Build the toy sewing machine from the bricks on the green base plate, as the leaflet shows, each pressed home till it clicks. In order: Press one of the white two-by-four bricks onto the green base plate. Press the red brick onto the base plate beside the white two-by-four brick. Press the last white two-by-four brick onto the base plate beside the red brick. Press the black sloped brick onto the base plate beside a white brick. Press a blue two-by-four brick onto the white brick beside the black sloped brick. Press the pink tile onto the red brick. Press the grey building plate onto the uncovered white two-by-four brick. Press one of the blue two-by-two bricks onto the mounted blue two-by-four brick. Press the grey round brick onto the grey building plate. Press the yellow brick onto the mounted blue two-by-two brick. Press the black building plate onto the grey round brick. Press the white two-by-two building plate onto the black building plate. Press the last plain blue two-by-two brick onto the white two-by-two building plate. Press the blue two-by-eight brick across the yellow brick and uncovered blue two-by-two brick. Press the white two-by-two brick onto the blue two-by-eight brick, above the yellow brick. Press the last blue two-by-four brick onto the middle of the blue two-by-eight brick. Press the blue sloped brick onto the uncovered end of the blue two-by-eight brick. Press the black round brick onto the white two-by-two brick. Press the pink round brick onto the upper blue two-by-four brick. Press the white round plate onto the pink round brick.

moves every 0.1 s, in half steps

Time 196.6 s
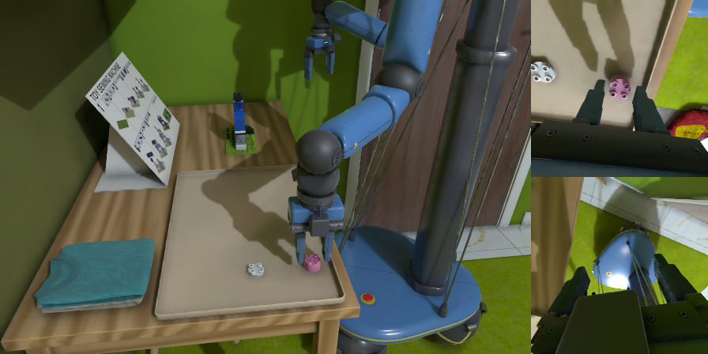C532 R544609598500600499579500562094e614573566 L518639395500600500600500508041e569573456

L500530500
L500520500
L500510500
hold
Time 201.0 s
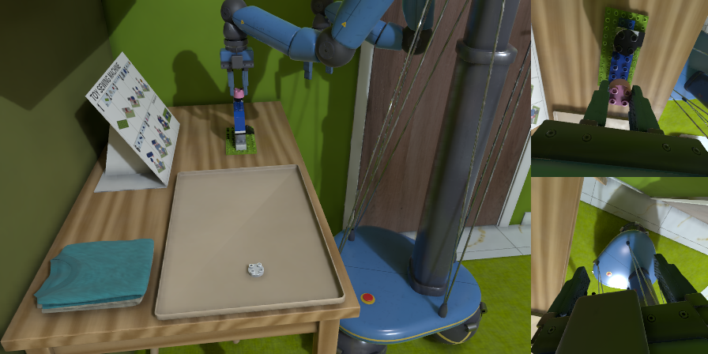C532 R544609598500600499579500562094e614573566 L476605542500600499600500508030e540561494

L496514520
L499510508
hold
hold
hold
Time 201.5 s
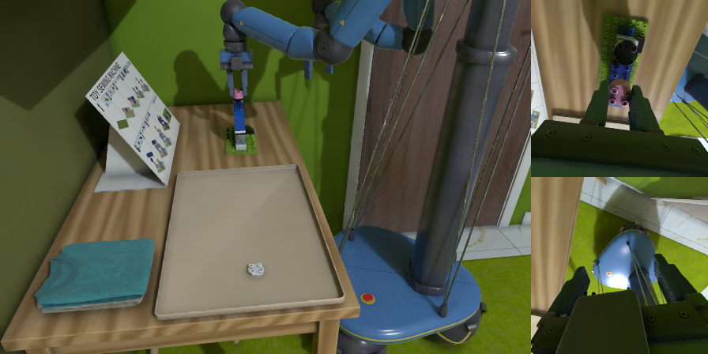C532 R544609598500600499579500562094e614573566 L476606544500600500600500508030e539560496

L498514499
L498524499
L500524500
L500520500
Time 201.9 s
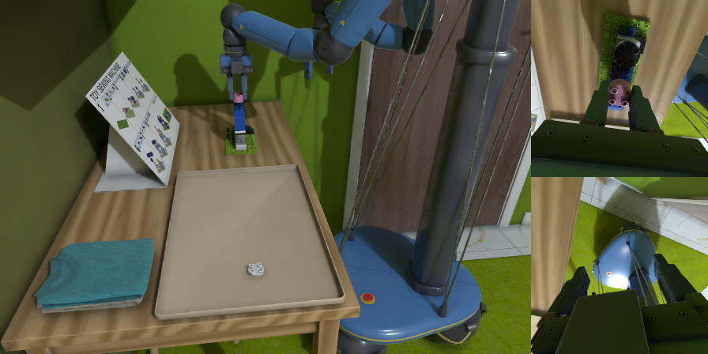C532 R544609598500600499579500562094e614573566 L475610543500600500600500508030e539560496

L500514500
L500510500
L500508500
L500508500
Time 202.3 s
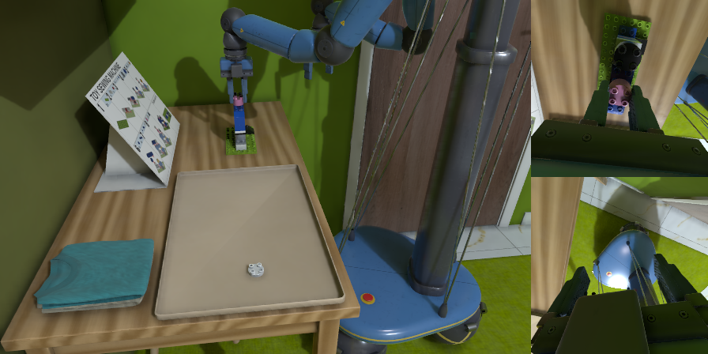C532 R544609598500600499579500562094e614573566 L475612544500600500600500508030e539560496

L500510500
L500514500
L500518500
L500520500
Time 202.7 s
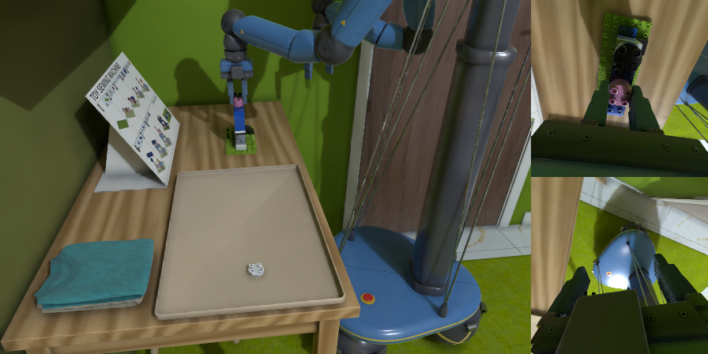C532 R544609598500600499579500562094e614573566 L475613544500600500600500508030e539560496

hold
hold
L500510500
L500504500500500500511
hold
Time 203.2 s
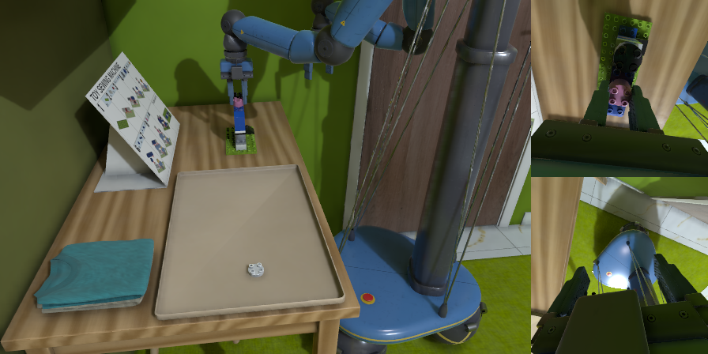C532 R544609598500600499579500562094e614573566 L475613544500600500600500508030e539560496

hold
hold
hold
L500502500
hold
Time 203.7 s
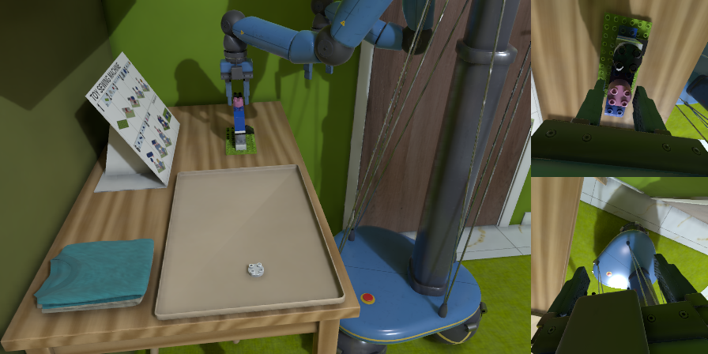C532 R544609598500600499579500562094e614573566 L475613544500600500600500508041e539560496

hold
L501484498
L501468492
L503468464
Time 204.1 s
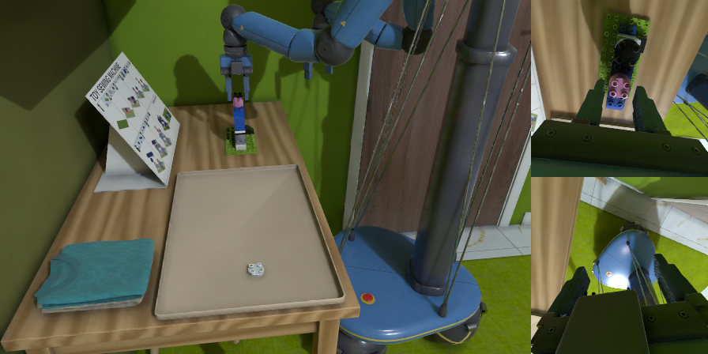C532 R544609598500600499579500562094e614573566 L476609542500600500600500508041e539560495

L507480433
L509492410500498500500
L509500399
L510506397500498500500
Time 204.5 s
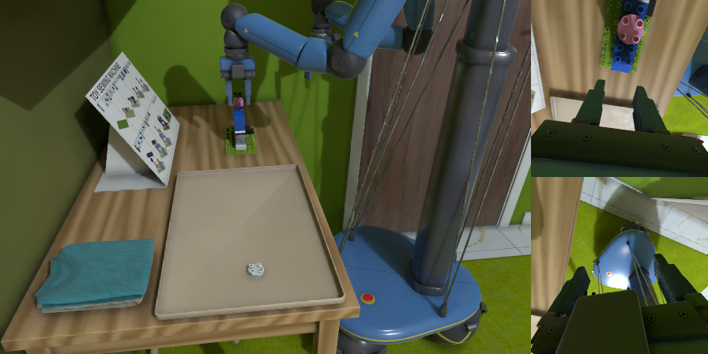C532 R544609598500600499579500562094e614573566 L477606522499600500600501509041e545566485

L510510397
L509514399498498499500
L509518399498498499500
L509520399498498499500
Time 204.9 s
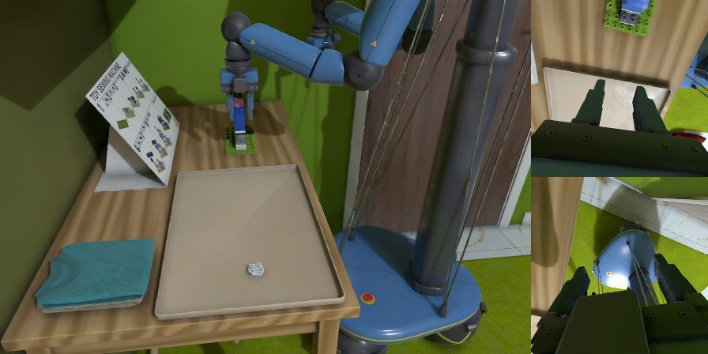C532 R544609598500600499579500562094e614573566 L480609500500600500599500511041e553570476

L509522399
L509522399500498500500
L509522399
L511522400498498499500
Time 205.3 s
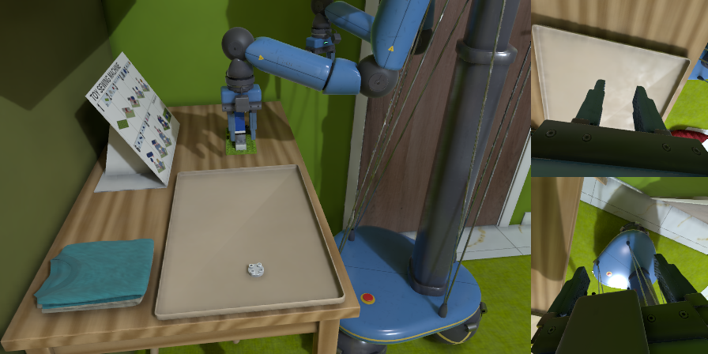C532 R544609598500600499579500562094e614573566 L482614477500600501599500512041e559572469

L509522399
L509522399497498501500
L509522399
L509522399500498500500
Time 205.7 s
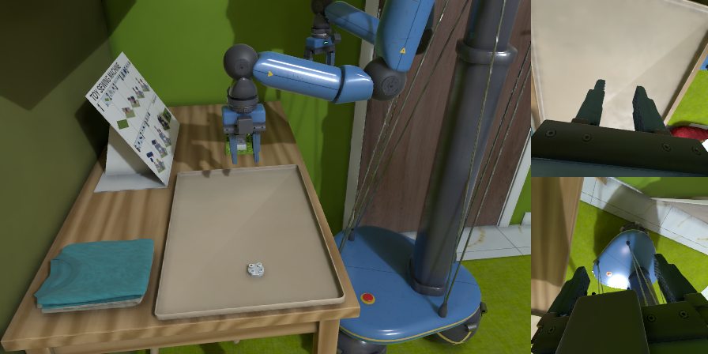C532 R544609598500600499579500562094e614573566 L484618455500600500599500513041e563572465

L509522399500498500500
L509522399
L509522399498498499500
L509522399
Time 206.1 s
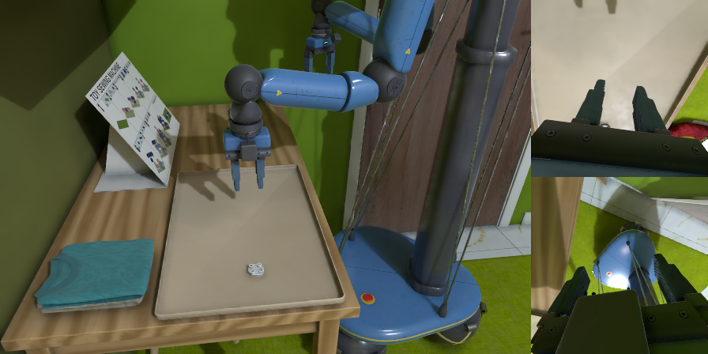C532 R544609598500600499579500562094e614573566 L487623433500600501599500515041e561572461

L507520398497498501500
L507520398
L507520398500498500500
L508522401500498500500
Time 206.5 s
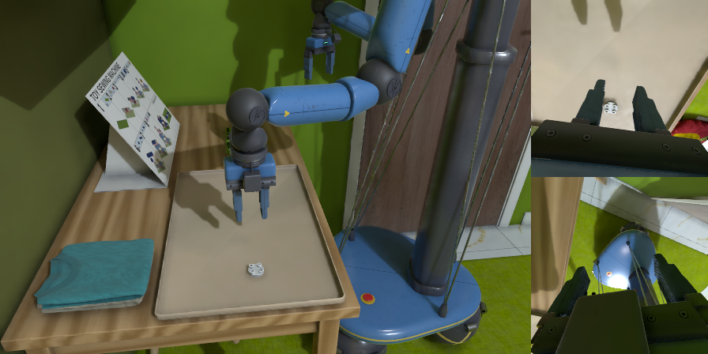C532 R544609598500600499579500562094e614573566 L488627410500600501599500516041e557570454

L509522404498498499500
L507522418498498499500
L504522436
L502522460497498501500
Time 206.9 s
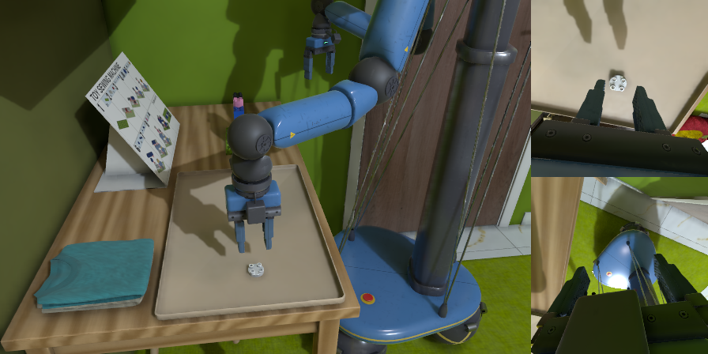C532 R544609598500600499579500562094e614573566 L490631394500600500599500517041e551567446

L501518478
L501512492
hold
hold
hold
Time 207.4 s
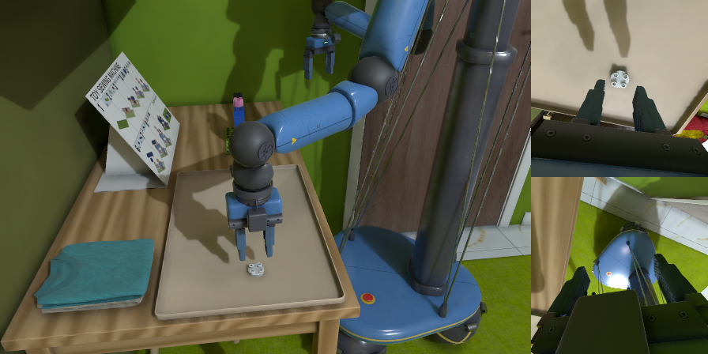C532 R544609598500600499579500562094e614573566 L490633392500600499598500518041e551567444

L500518500
L500536500500498500500
L500544500
L500542500
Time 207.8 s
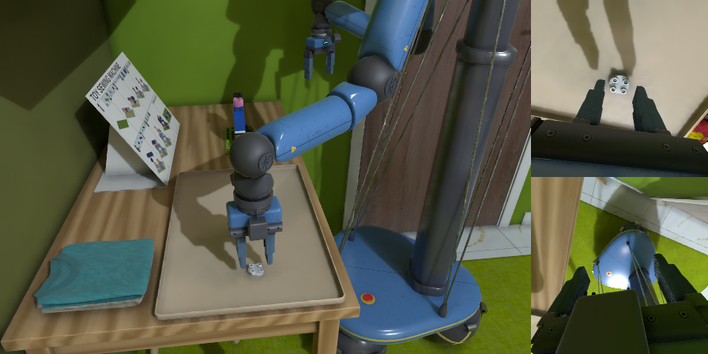C532 R544609598500600499579500562094e614573566 L490639392500600500598500519041e550566444

L500532500
L498522499
L498512499
hold
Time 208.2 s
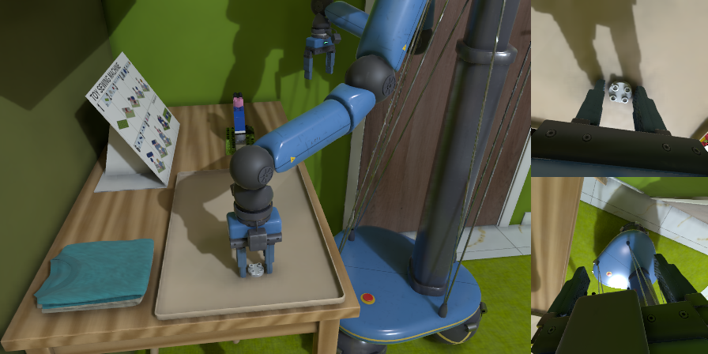C532 R544609598500600499579500562094e614573566 L490644392500600500598500519041e549566443

hold
L500502500500500500460
hold
hold
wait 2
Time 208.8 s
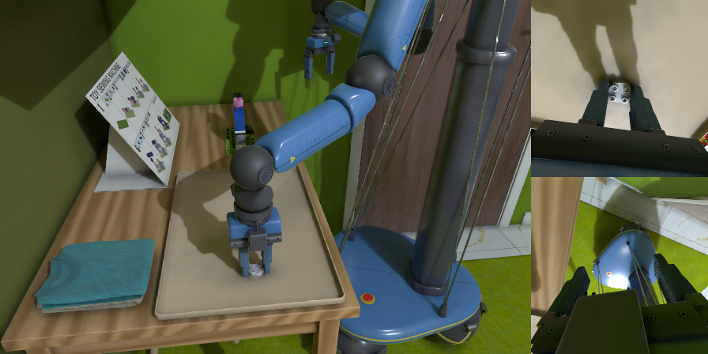C532 R544609598500600499579500562094e614573566 L490644392500600499598500519031e549566443

hold
hold
hold
L500484500
L501462503
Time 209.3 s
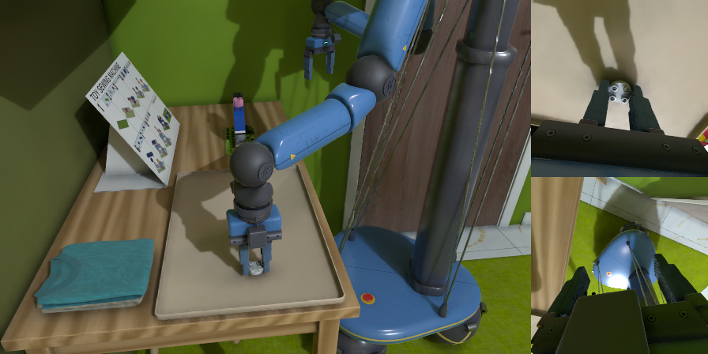C532 R544609598500600499579500562094e614573566 L490641392500600499598500519031e549566443

L500444515
L496436533500502500500
L494444563
L491460590503502499500
